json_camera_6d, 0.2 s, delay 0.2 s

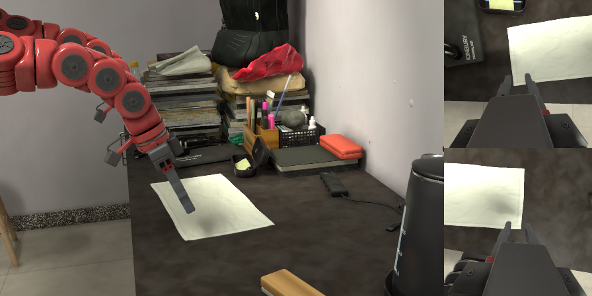R -69 106 1064, 41 84 36, 28 26 -92, 30. L -156 16 1364, 41 84 36, 28 26 -92, 30. Camera 474, -5 -96 -28
{"right": {"position": [-0.069, 0.106, 1.064], "rotation": [0.870, -0.477, 0.125, 0.278, 0.265, -0.923], "gripper": 0.030}, "left": {"position": [-0.156, 0.016, 1.364], "rotation": [0.872, -0.474, 0.124, 0.275, 0.264, -0.924], "gripper": 0.030}}

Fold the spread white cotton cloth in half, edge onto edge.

{"right": {"position": [-0.070, 0.141, 1.086], "rotation": [0.801, -0.590, 0.106, 0.309, 0.255, -0.916], "gripper": 0.030}, "left": {"position": [-0.167, 0.062, 1.369], "rotation": [0.799, -0.593, 0.104, 0.309, 0.255, -0.916], "gripper": 0.030}}
